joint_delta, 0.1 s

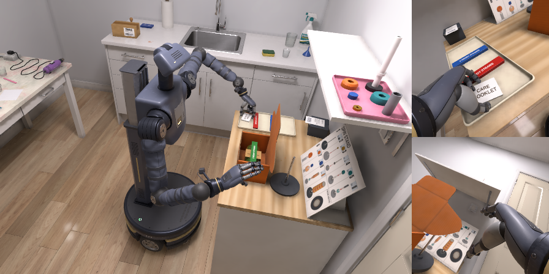R joints 10 18 28 120 88 -51 -44, 532 -290 234, 80 49 -34, 29 18 94, 96, tips 15 -12 123, 21 106 124, 4 106 125, -13 107 122, -28 104 102. L joints 39 99 -63 108 114 -27 -7, 436 434 19, -2 -31 -95, -99 10 -1, 38, tips 16 -11 124, 15 -83 125, 7 -44 74, -9 -40 66, -22 -39 59. Torso joints 558. Base. Camera 509 -1111 1079, -17 75 -64, 96 26 6

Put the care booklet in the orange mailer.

R500500500500500500500500 L500499498500502503497498t499498500i500502500m500501500r500500500l500500500 B500500500
